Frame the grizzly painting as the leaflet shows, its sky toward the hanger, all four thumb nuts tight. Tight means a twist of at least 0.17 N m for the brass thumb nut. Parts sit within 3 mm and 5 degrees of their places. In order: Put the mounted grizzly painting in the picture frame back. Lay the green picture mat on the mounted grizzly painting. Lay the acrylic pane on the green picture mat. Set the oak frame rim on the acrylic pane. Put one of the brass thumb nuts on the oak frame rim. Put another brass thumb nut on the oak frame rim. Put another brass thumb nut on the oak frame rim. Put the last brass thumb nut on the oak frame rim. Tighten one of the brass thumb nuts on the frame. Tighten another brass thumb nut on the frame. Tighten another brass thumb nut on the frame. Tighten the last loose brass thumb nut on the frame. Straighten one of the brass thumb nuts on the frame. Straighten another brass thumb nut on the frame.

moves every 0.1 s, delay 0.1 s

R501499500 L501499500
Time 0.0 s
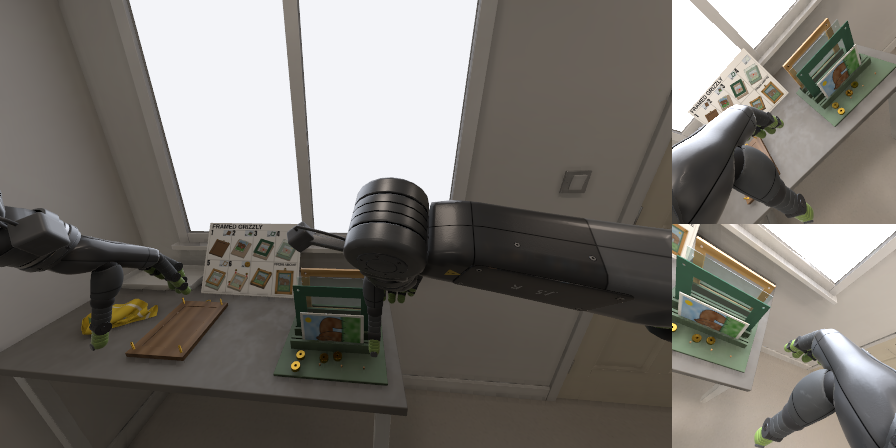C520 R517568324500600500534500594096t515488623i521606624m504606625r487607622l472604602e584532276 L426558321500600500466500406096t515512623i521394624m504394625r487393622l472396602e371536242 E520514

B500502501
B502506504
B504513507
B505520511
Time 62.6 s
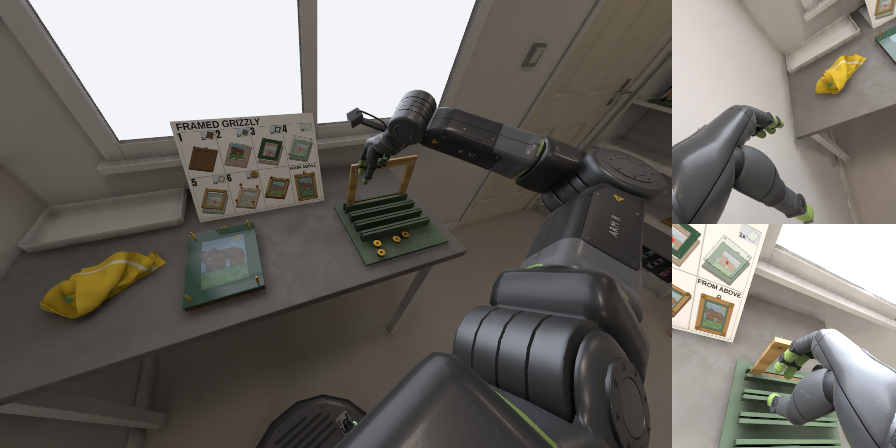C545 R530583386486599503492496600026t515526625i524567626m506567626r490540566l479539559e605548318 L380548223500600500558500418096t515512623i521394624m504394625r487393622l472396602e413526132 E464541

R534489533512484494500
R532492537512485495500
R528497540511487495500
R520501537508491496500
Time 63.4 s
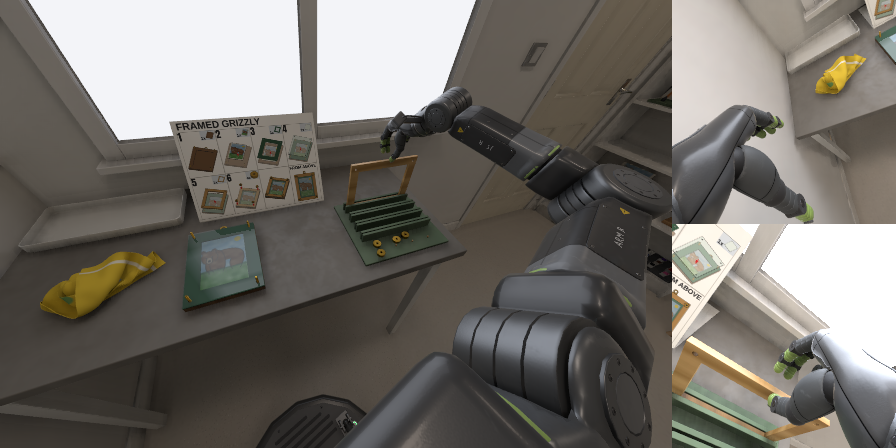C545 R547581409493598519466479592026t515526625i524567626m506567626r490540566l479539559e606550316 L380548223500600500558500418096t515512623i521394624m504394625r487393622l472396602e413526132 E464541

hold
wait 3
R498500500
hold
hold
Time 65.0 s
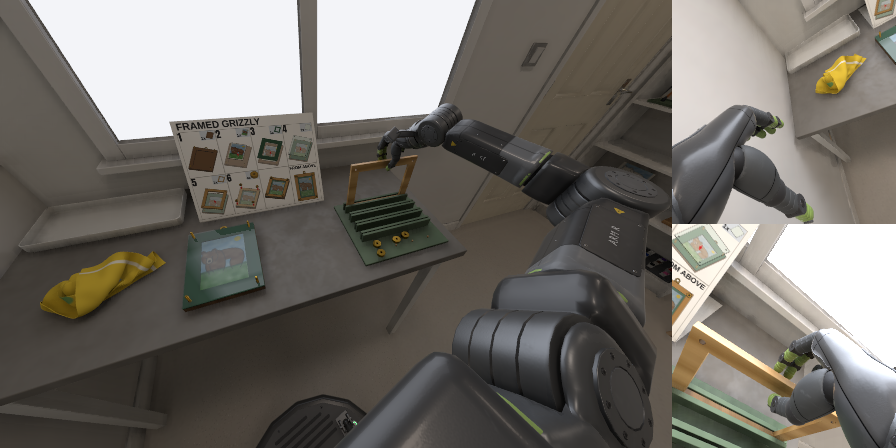C545 R546589409493598520466479592026t515526625i524567626m506567626r490540566l479539559e607551316 L380548223500600500558500418096t515512623i521394624m504394625r487393622l472396602e413526132 E464541

Rt500507500i500495500m500494500
hold
Rt500506500i500494500m500494500
Rt500505500i500494500m500494500
Rt500505500i500494500m500494500
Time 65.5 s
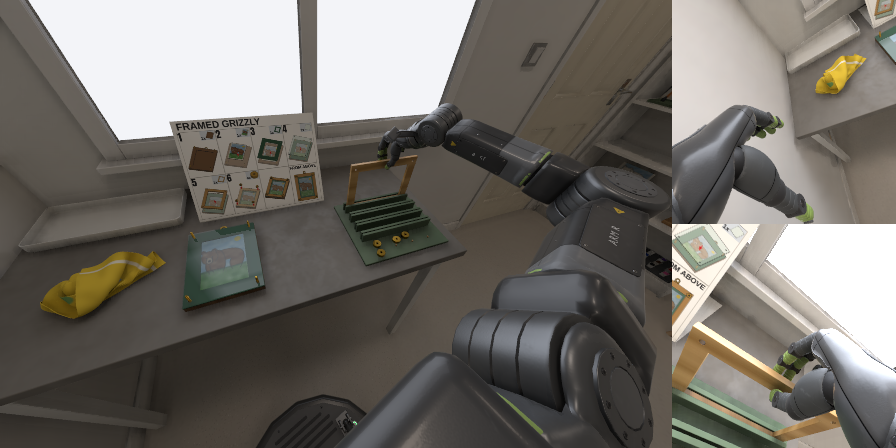C545 R546589409493598520466479592013t515533625i524561626m506561626r490540566l479539559e607551316 L380548223500600500558500418096t515512623i521394624m504394625r487393622l472396602e413526132 E464541

Rt500505500i500494500m500494500
Rt500501499i500494499m500499499
Rt501506498i499497499m500497498
Rt502517494i498494497m500493496r500501498l500500498
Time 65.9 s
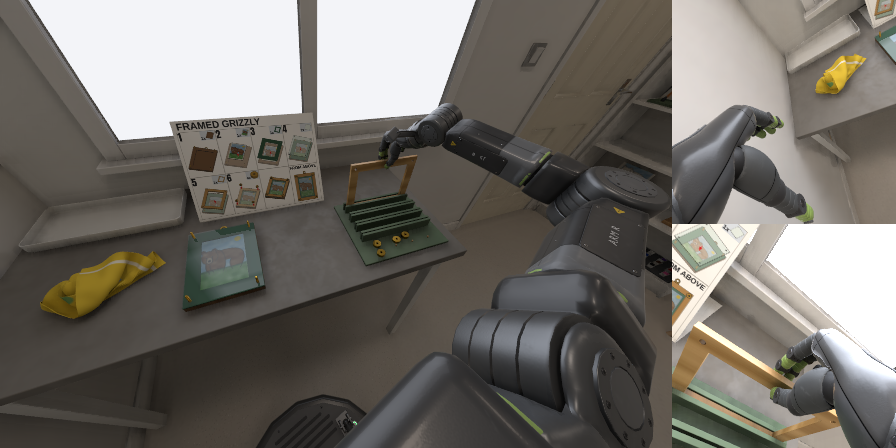C545 R546589409493598520466479592007t515534625i524556626m506557626r490540566l479539559e607551316 L380548223500600500558500418096t515512623i521394624m504394625r487393622l472396602e413526132 E464541

Rt503526490i497490496m499489495r500500497
Rt503527489i498488495m499487494r500500497l501500497
Rt503525489i498487495r500500497
Rr500500497l501501497
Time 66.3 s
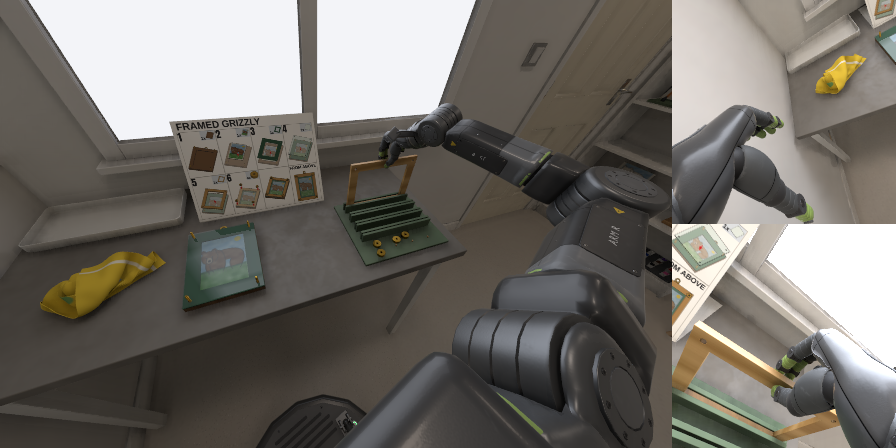C545 R546589409493598520466479592004t515538624i524556626m507556626r490540563l479539557e607551316 L380548223500600500558500418096t515512623i521394624m504394625r487393622l472396602e413526132 E464541

Rr500500497
Rm498487493r500500497l500500498
R499497500r500501497l500500498
R499488500
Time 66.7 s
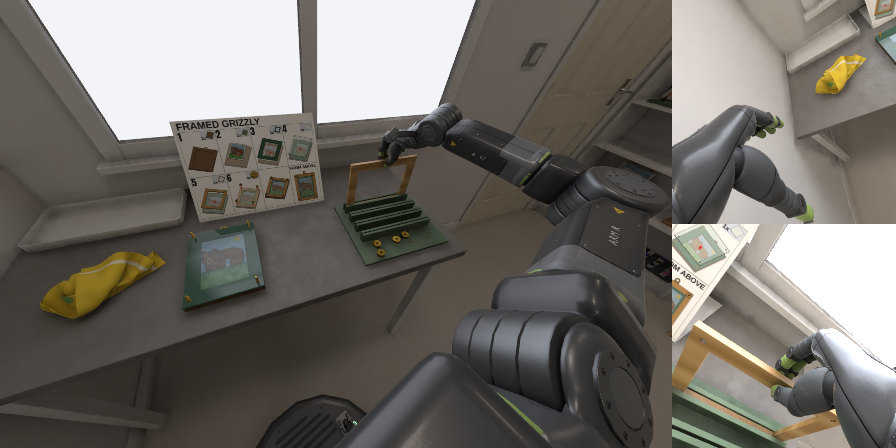C545 R546589409493598520466479592004t515538624i524556626m506556626r490540559l479540554e607551316 L380548223500600500558500418096t515512623i521394624m504394625r487393622l472396602e413526132 E464541

R499477500
R496469499498501500500r500501499l500501499e495490504
R491467496496503499500e491485507
R480468490492507497500e484477512
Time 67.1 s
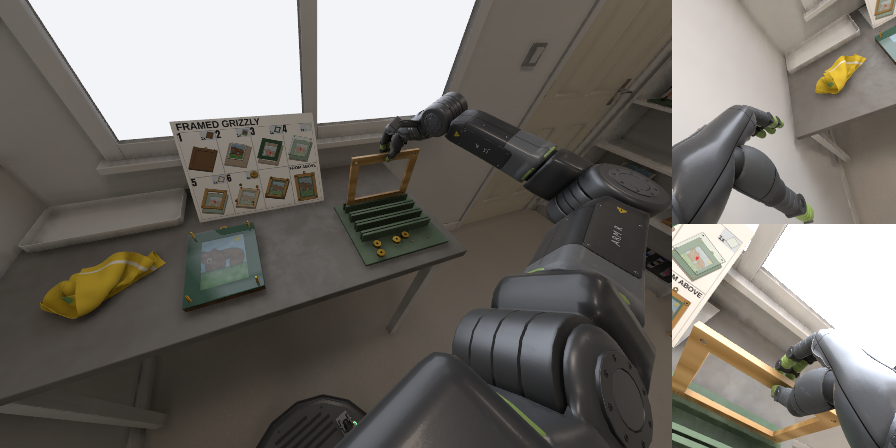C545 R545581409493598518467481592003t515538624i524556626m506556625r490541557l479540552e605548318 L380548223500600500558500418096t515512623i521394624m504394625r487393622l472396602e412526132 E464541

R470473484489511496500r499501499l500501499e477471517
R465479481486514496500
R464487481485514496500
R465495481484514497500
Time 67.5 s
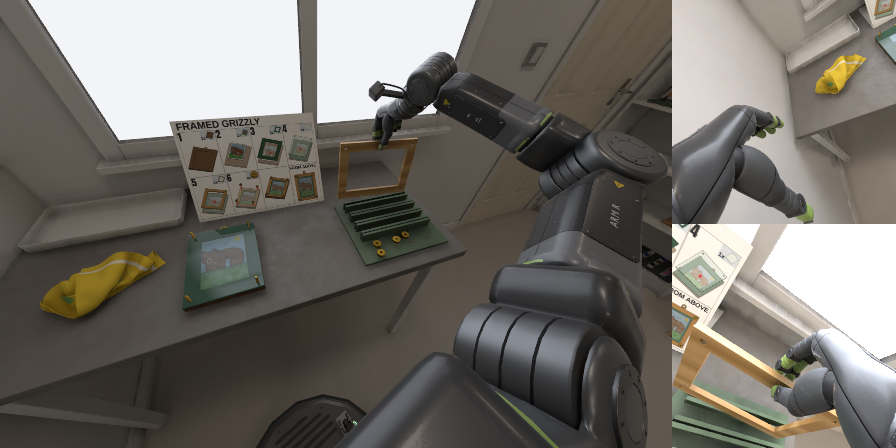C545 R535571402499600503482497598003t515537624i524556625m506556625r490542556l478542551e595536324 L380548223500600500558500418096t515512623i521394624m504394625r487393622l472396602e413526132 E464541

R467499482484514498500
R469502483485513499500
R471504484485513500500
R472506485485514501500
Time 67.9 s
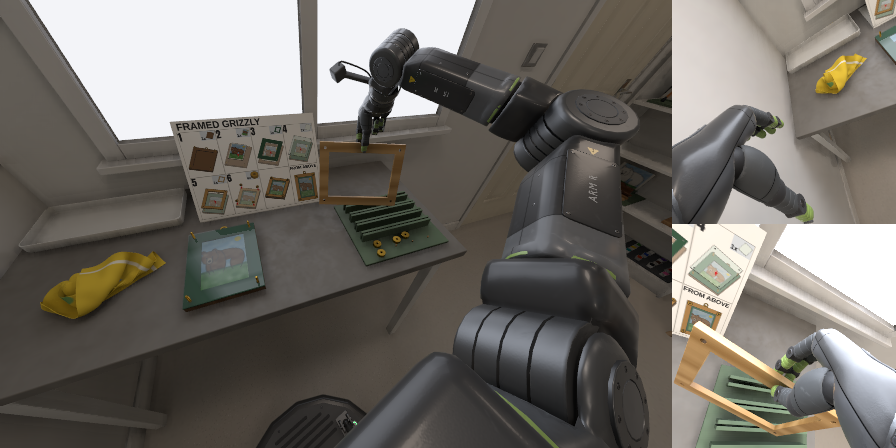C545 R522571394500598482501518598003t515537624i524556625m506556625r490542556l478542551e582529330 L380548223500600500558500418096t515512623i521394624m504394625r487393622l472396602e413526132 E464541

R473507485484514501500
R474508486484513502500
R475509486485513503500m500488494r500501499e474495508
R476510486485514503500
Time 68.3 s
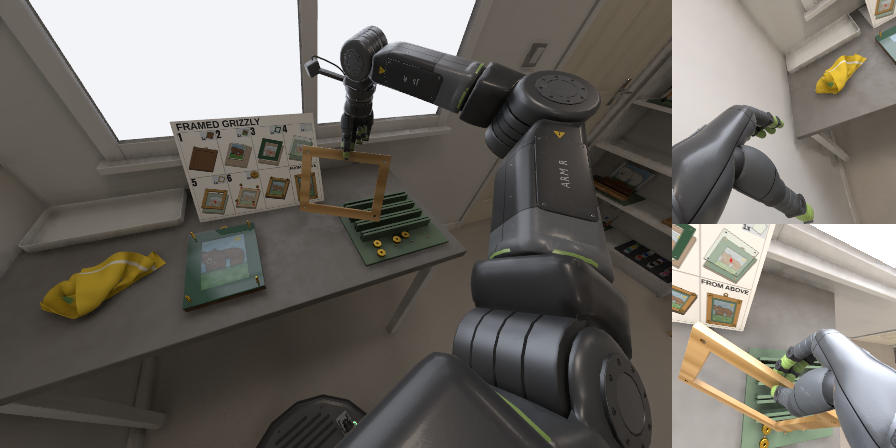C545 R511574387492592461518539590003t515537624i524556625m506555625r490542556l478542551e571526334 L380548223500600500558500418096t515512623i521394624m504394625r487393622l472396602e413526132 E464541

R477511486485514504500
R478512486485514505500
R478512486486513506500
R479512486486513507500
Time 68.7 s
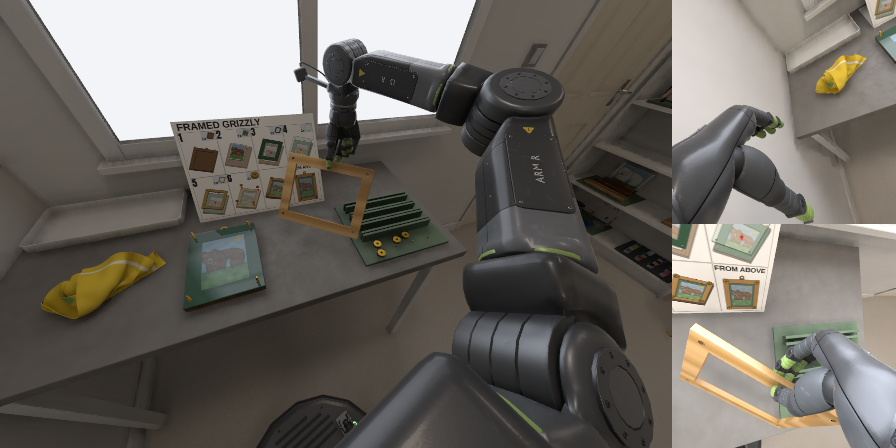C545 R500579381477581447532558575003t515537624i524555625m507555625r490543556l478542551e564528337 L380548223500600500558500418096t515512623i521394624m504394625r487393622l472396602e413527132 E464541

R479513486486514507500t502525489m498489495
R479514486486514508500
R479514485487514508500
R479515485488514509500
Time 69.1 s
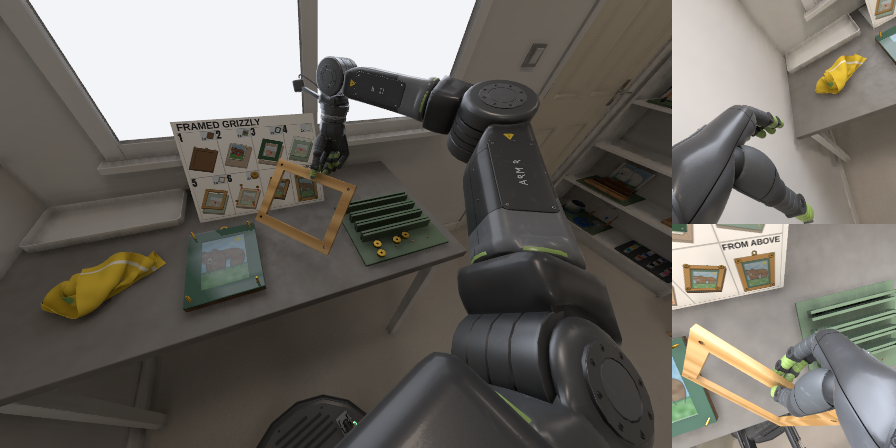C545 R491584375459567438537574556003t515537624i524555625m506556625r490543556l478542551e562533339 L380548223500600500558500418096t515512623i521394624m504394625r487393622l472396602e413527132 E464540

R479515485488513510500
R479516485488513511500e505513503
R478516484488514511500e507512501
R478517483489514511500
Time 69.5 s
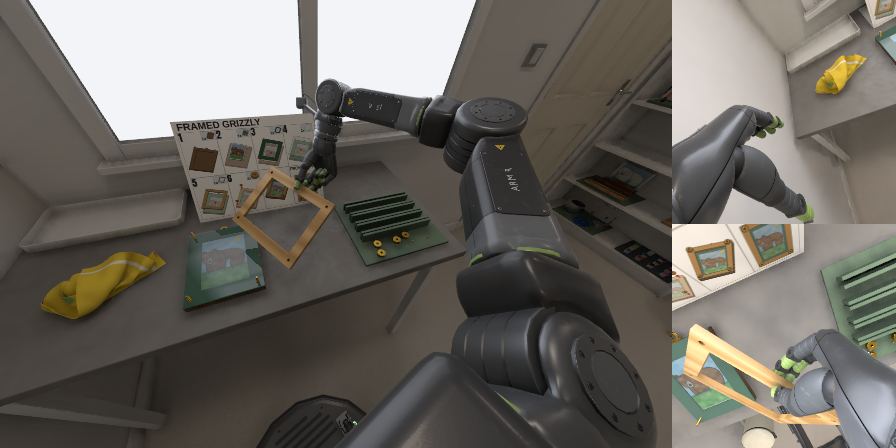C545 R481590369439550438535587535003t515537624i524555625m506556625r490543556l478542551e564539340 L380548223500600500558500418096t515512623i521394624m504394625r487393622l472396602e413527132 E464541

R477518482490514512500
R476520482491514513500
R475521482491514513500
R474523480492514513500
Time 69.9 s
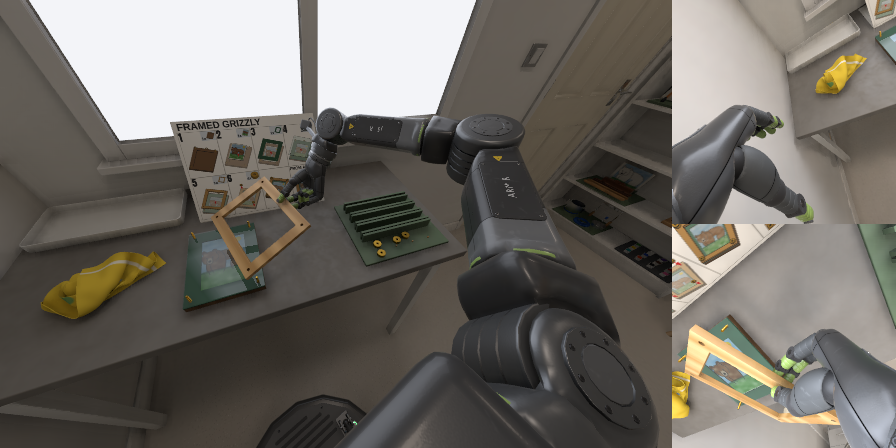C545 R470597362421530447525595517003t515537624i524555625m506556625r490543556l478542551e567546340 L380548223500600500558500418096t515512623i521394624m504394625r487393622l472396602e413527132 E464541

R472523479493513514500
R470525478494513513500
R471524479495512512500e495518502
R476520482497508508500
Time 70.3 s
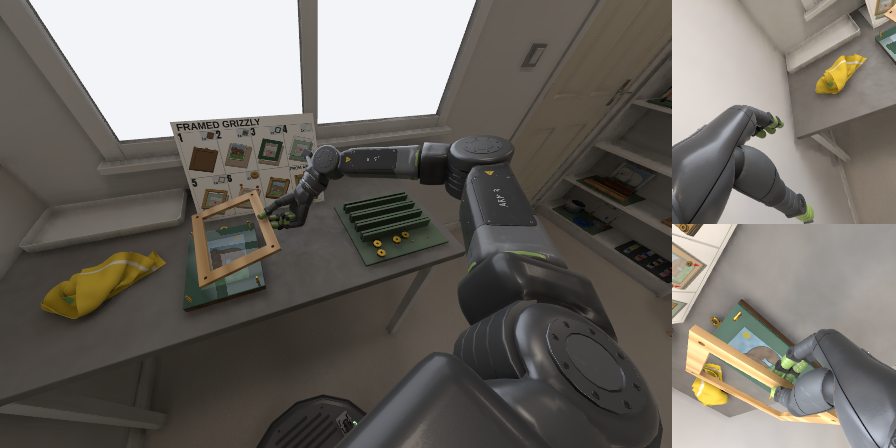C545 R458606354409510461510599504003t515537624i524555625m506556625r490543556l478542551e568554340 L380548223500600500558500418096t515512623i521394624m504394625r487393622l472396602e413527132 E464540

R482514488499503504500
R490507494
R497502498500500501500i497487494
hold
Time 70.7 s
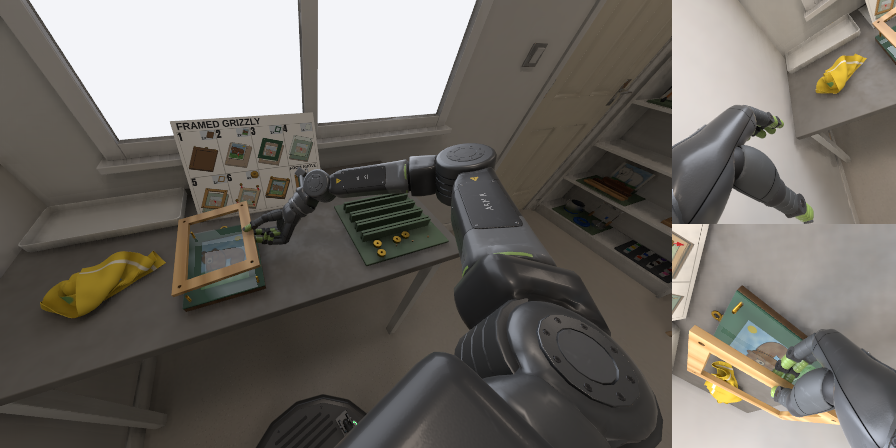C545 R451611350406505465504600502003t515537624i524555625m506556625r490543556l478542551e565556341 L380548223500600500558500418096t515512623i521394624m504394625r487393622l472396602e413526132 E464541

hold
hold
hold
hold
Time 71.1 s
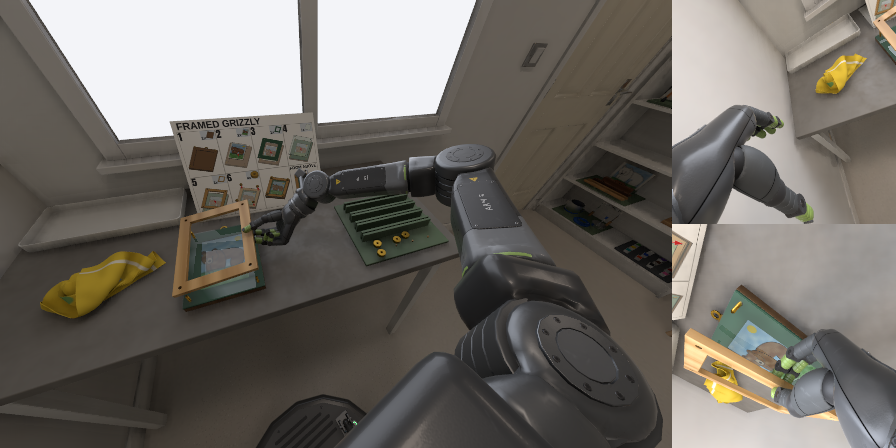C545 R451611350406504465504600502003t514536624i524554625m506555625r490543556l478542551e565556341 L380548223500600500558500418096t515512623i521394624m504394625r487393622l472396602e413526132 E464541

hold
R502499500
hold
Rt504527489i497489496m500490496
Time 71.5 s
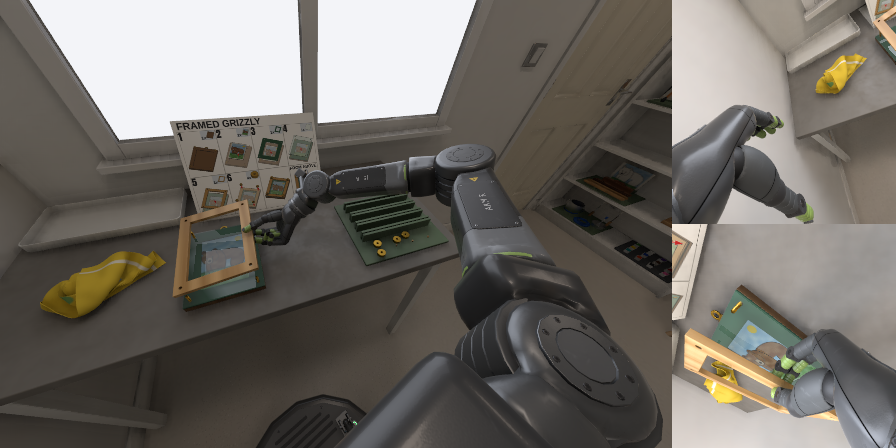C545 R452611350406504465504600502003t514536624i524554625m506555625r490543556l478542551e565556341 L380548223500600500558500418096t515512623i521394624m504394625r487393622l472396602e413526132 E464541

hold
hold
hold
R499507500498499500500
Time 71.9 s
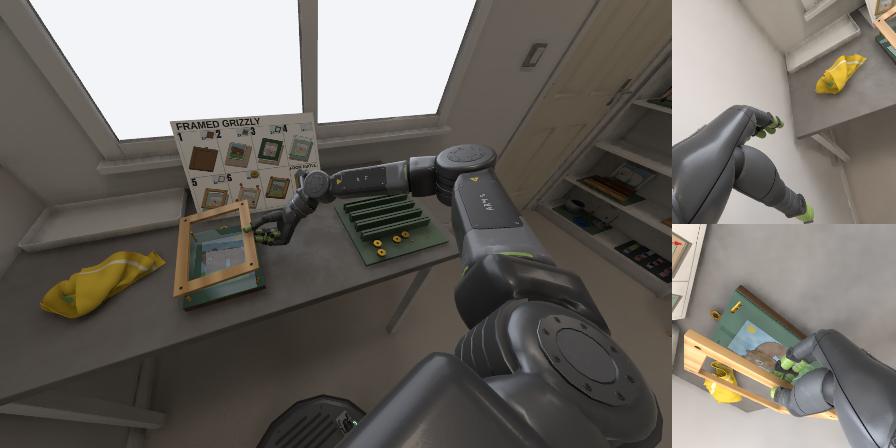C545 R452611350406504465504600502004t515536625i525554625m507555625r490543556l478542551e565556341 L380548223500600500558500418096t515512623i521394624m504394625r487393622l472396602e413526132 E464541

R498514499496498499500
R499517499496498499500
R500514500
R500512500499500500500
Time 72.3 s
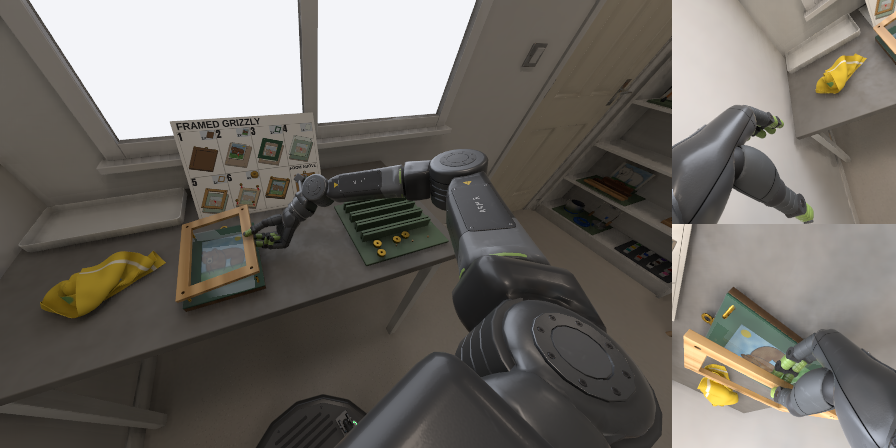C545 R451616350407504463505600498004t515536625i525554625m507555625r490543556l478542551e563560341 L380548223500600500558500418096t515512623i521394624m504394625r487393622l472396602e413526132 E464541

R500510499t505527488i496489494
R500506500
R501502500
R500499500
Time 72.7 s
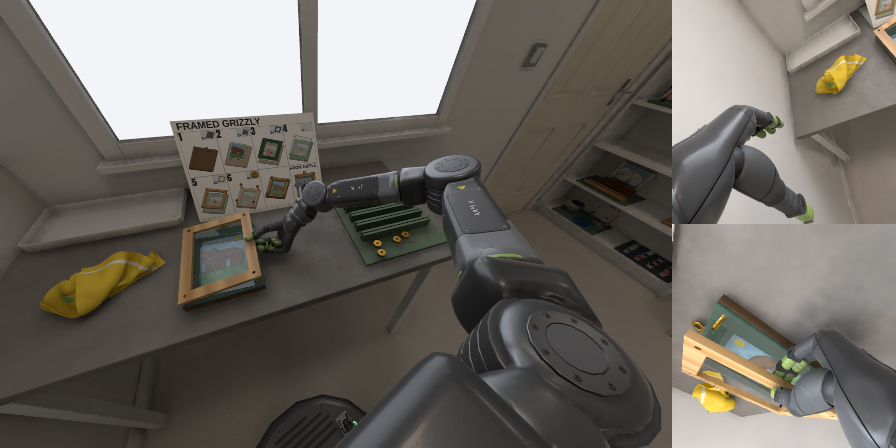C545 R451620350407504463506600497003t515537625i522554624m507556625r490543556l478542551e562562341 L380548223500600500558500418096t515512623i521394624m504394625r487393622l472396602e413526132 E464541

hold
hold
R501498499501501500500
R502497499501502500500i499489496
R502498499500502500500
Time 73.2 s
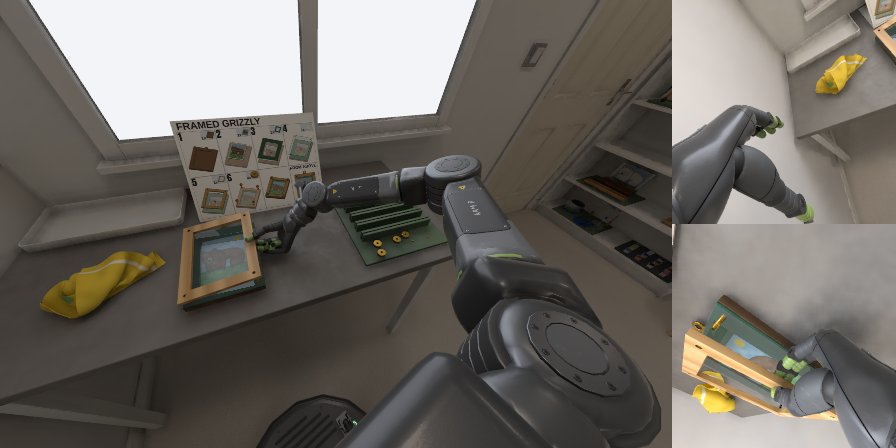C545 R451619349407504464506600498004t515537624i523555624m507556625r490543556l478542551e563561341 L380548223500600500558500418096t515512623i521394624m504394625r487393622l472396602e413526132 E464541

R501501500498501499500
R500502501497500499500
R500502501497500499500
R500502501497500499500
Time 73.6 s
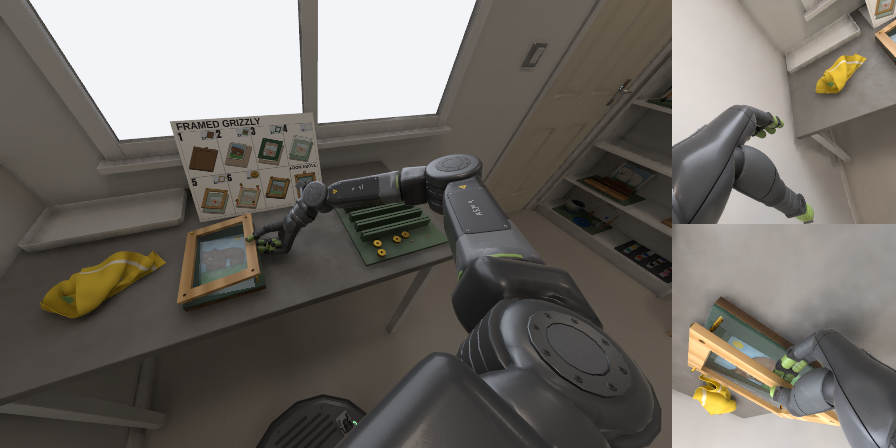C545 R452620349407505465507600495004t516537624i524555625m507555625r490543556l478542551e562562341 L380548223500600500558500418096t515512623i521394624m504394625r487393622l472396602e413526132 E464541

R500501501497500498500
hold
R500499500499500500500
hold
